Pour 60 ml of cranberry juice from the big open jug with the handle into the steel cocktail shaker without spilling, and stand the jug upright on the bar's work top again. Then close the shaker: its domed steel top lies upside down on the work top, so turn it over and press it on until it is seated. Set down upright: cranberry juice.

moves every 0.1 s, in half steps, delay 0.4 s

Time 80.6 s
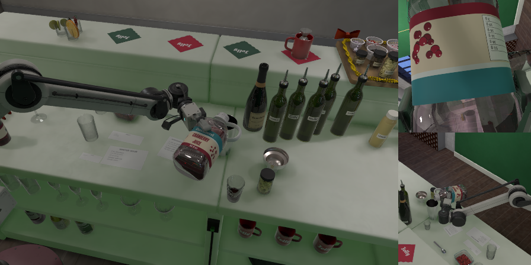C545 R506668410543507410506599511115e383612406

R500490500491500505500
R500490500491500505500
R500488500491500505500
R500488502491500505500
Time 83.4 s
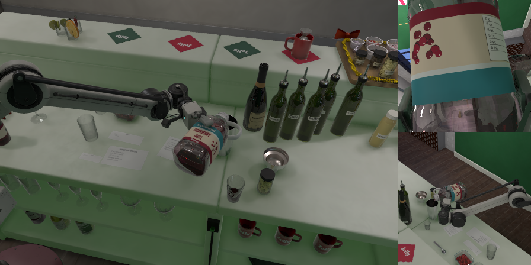C545 R507665411543501410501600501115e383612406

hold
hold
hold
hold
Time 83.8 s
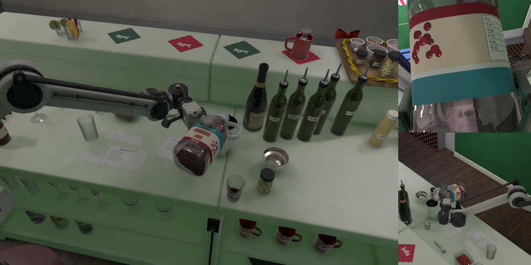C545 R507665411543501410501600501115e383612406

R498498500500500500500
R498500500502500498500
R498504498505500497500
R498504498507500497500
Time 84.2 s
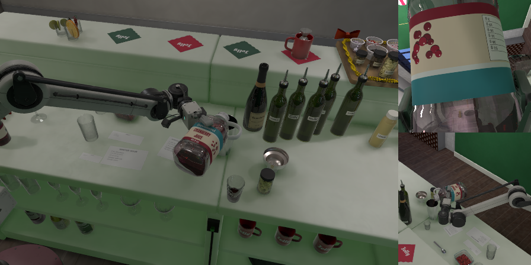C545 R507665411543501410501600501115e383612406

R498506498507500495500
R498506500507500495500
R500506500507500497500
R500504500504500499500
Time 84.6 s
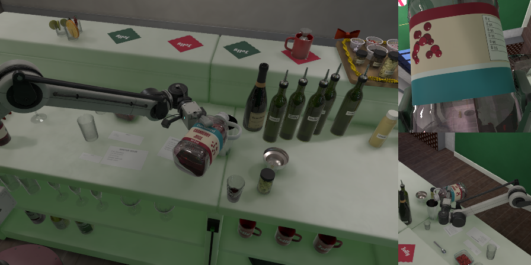C545 R506666411543502410502600503115e383612406

R500500500502500498500
hold
R500498500500500500500
hold
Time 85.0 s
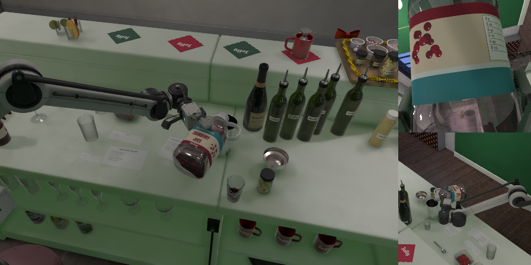C545 R506667411543504410505600507115e383612406

R498496500
hold
hold
hold
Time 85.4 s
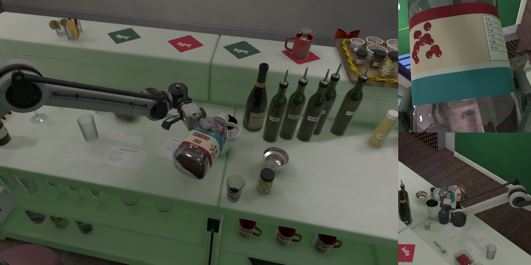C545 R507668411544506410505599509115e383612406

hold
hold
hold
hold
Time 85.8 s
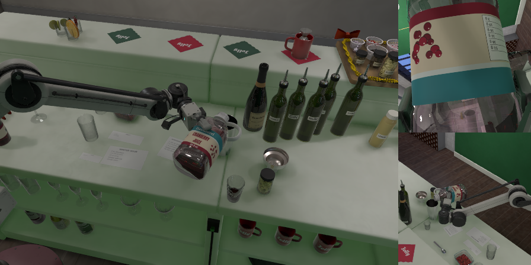C545 R506668411544506410505599509115e383611406

hold
hold
hold
hold
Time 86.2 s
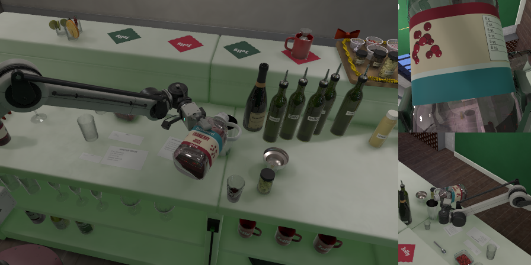C545 R506668411543506410505599509115e383611406

hold
hold
hold
hold
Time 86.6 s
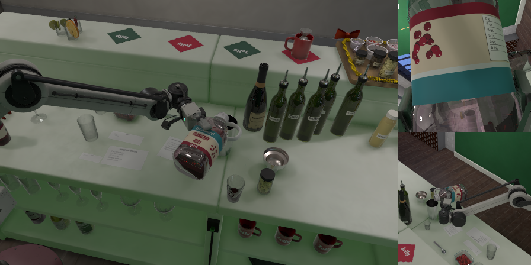C545 R506668411543506410505599509115e383611406

R500500500500500498500
R500504500505500497500
R500510500511500493500
R500514500518500490500
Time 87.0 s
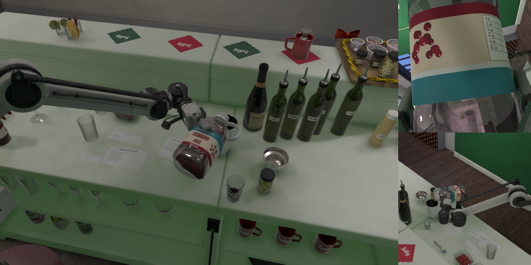C545 R506668411543506410505599509115e383611406

R500516502524500487500
R501518504526500486500
R501512506529500484500
R503504507529500484500
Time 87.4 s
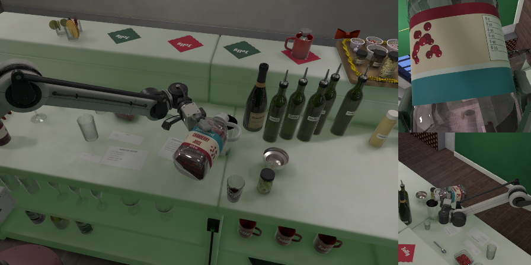C545 R507669411544509410508599513114e382611406

R503496507529500484500
R503492508529500484500
R503492508531500482500
R501492506533502480500
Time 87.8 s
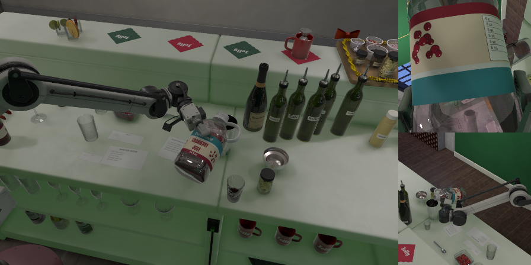C545 R507672411545519413517594529114e381608405

R498494498540502477500
R492494487544502476500
R485488476548500472500
R478484469548498472500
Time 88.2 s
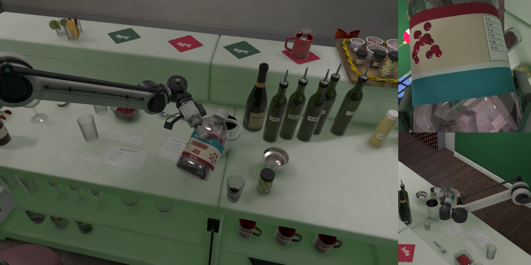C545 R508672413547530417526585545114e379603403

R468482471550496473500
R459486476550492473500
R446492482550488475500
R437500489550484477500
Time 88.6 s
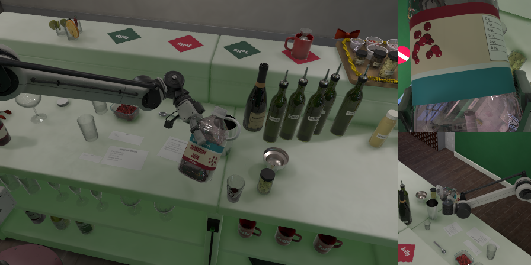C545 R507671410552543426538566565114e374592397

R426506494549478479500
R418512494549476481500
R412520494543474484500
R412530492534474487500
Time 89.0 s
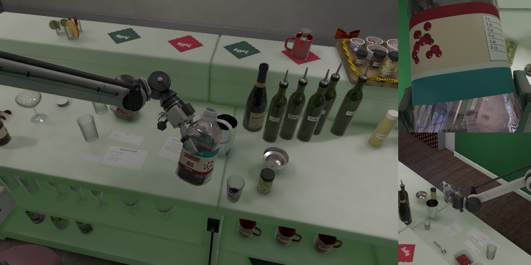C545 R500670407563553443542537582114e363577388

R432544494521480491500
R456552496511486495500
R480550499
R492542501
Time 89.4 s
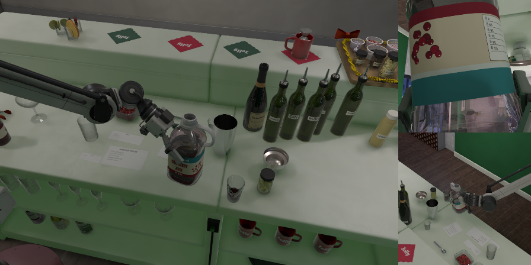C545 R490672406574557465535511593114e353568381

R496530499
R498522500
R498512500
R500510500502500500510
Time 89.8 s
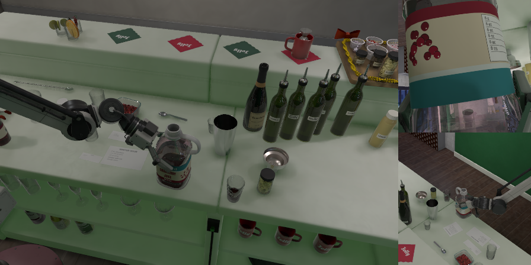C545 R481681405580556478526501597113e351566379

R502508500
hold
hold
hold
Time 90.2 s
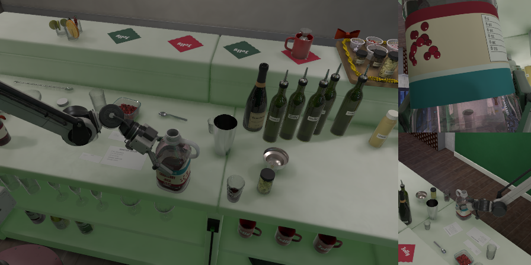C545 R480684405580556479526500597114e352567380

hold
R494500501
R485498504
R466496509
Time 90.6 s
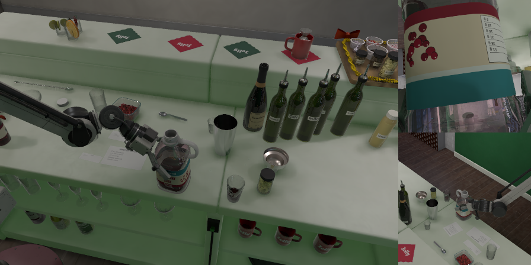C545 R481685405580556479526500597126e353567380

R452494513
R437492517
R429488518
R427488518
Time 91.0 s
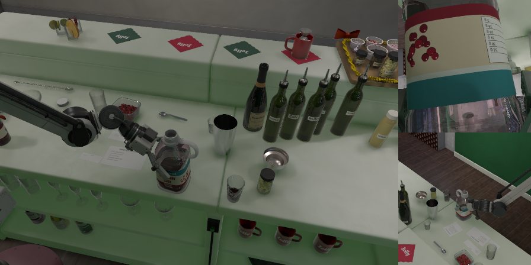C545 R480685405580556479526500597126e352567380

R431488518
R445490515
R460492511
hold
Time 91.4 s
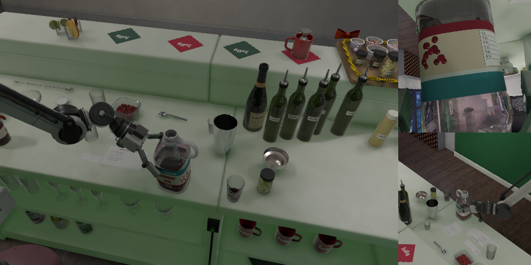C545 R471684408580556479526500597126e347564380

R490498503
hold
hold
hold
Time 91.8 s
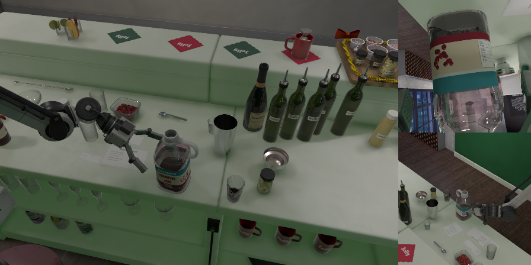C545 R462682410580556479526500597126e341561380

R508502497
R517504494
R536510487
R553514483500500502500
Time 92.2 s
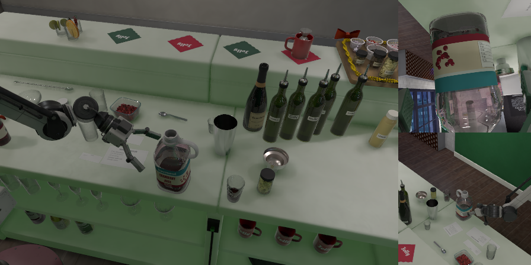C545 R460681411580556479526500597126e340561380

R566514479
R570512480
R563506483
R555504485
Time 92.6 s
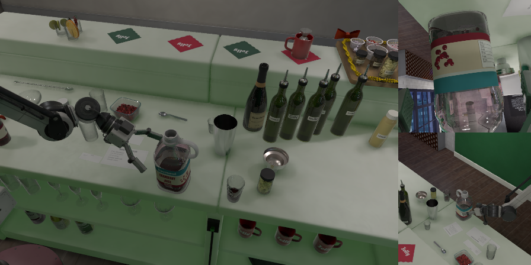C545 R463682410580557479526500597126e343562380

R542502488
R534500491
R521500495
R510500497
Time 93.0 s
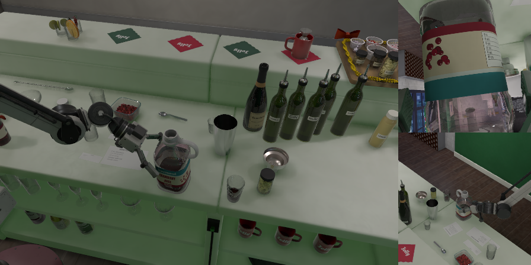C545 R473684407579557479526501597126e348565380

hold
hold
R500500500500500500464
hold
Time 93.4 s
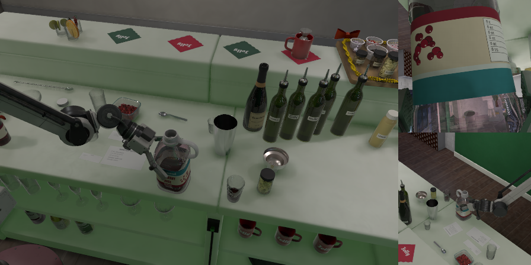C545 R479684405579557479526501597126e352567379

hold
hold
hold
hold
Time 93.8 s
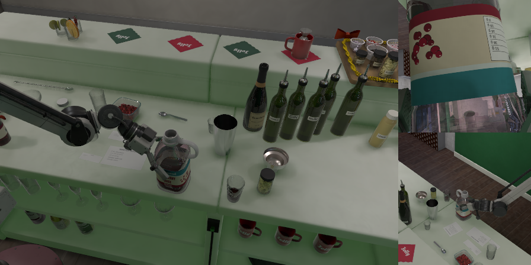C545 R479684405579557479526500597126e352567379

hold
hold
R500496500
R498488500
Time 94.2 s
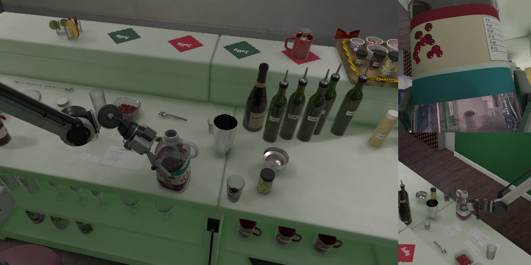C545 R479684405579557479526500597114e352567379

R498472500
R498458500
R498448500
R498444500
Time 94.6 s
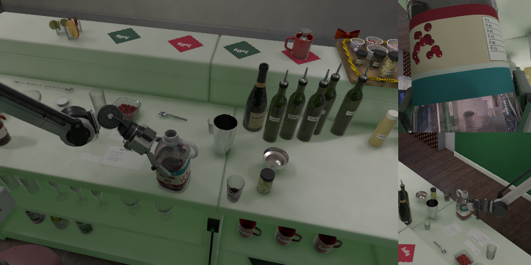C545 R479684405579557479526500597113e352567379

R498452500
R498462500
hold
hold
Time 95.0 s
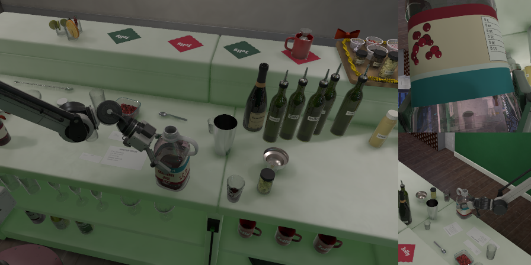C545 R479679405579558479526500597112e347564377

hold
hold
R502494500500502500500
R506494501498504500500
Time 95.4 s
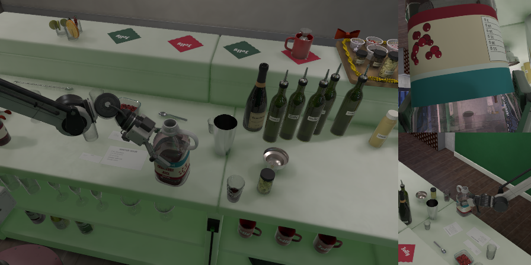C545 R479673405579557479526500597112e345562376

R514494502496506501500
R524492503492508503500
R536490503485510506500
R548488505479514507500
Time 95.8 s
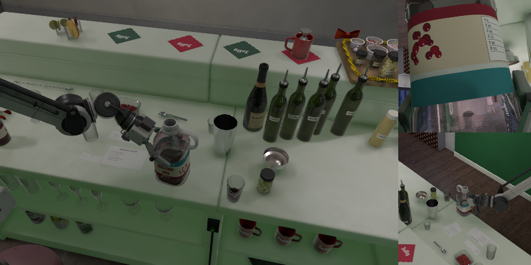C545 R480673405579557478526501597112e345562376

R560486506470518510500
R567486510464520513500
R571486510457520516500
R571488512453520520500
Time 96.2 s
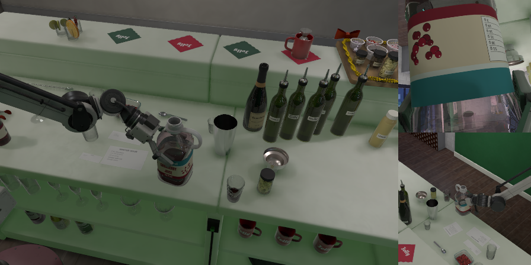C545 R484672405577558471531506595112e349565379

R565490515449518521500
R556494518446514525500
R546498521444510526500
R535502521443508528500
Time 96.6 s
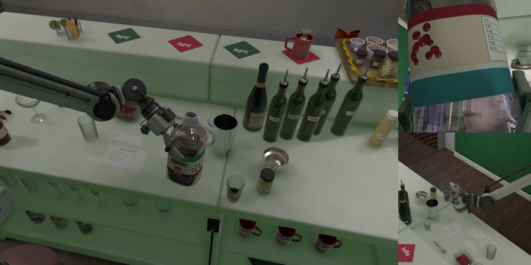C545 R495671406568556452539528588112e360575387

R525504520445504529500
R518504519445504529500
R510502514447502529500
R505502507447500529500
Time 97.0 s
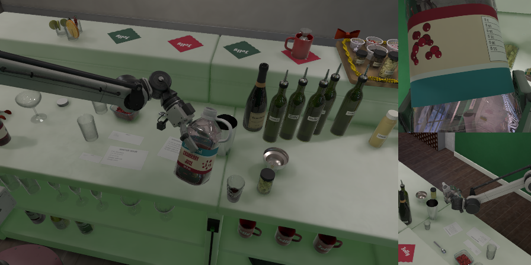C545 R504670409556547432539558572113e372590396

R500500500450500527500
R497496495454500526500
R497490495458500524500
R497486495465500521500
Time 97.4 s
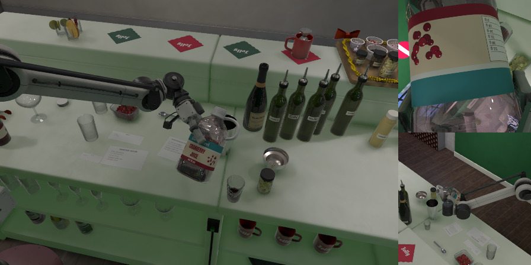C545 R507672412548533419529582550113e379603403

R497484495469500518500
R496484497474500514500
R496484497478500511500
R498484500482500510500
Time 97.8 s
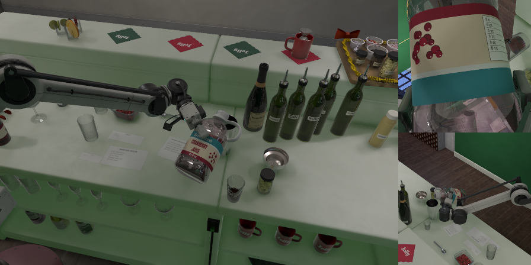C545 R507672411545520413518594530114e381608405

R500486500487500506500
R500490500491500505500
R500492500493500503500
hold
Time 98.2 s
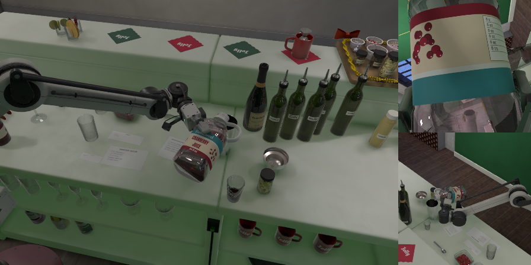C545 R506669410543509410509599515114e382611406

hold
R498496500498500502500
hold
hold
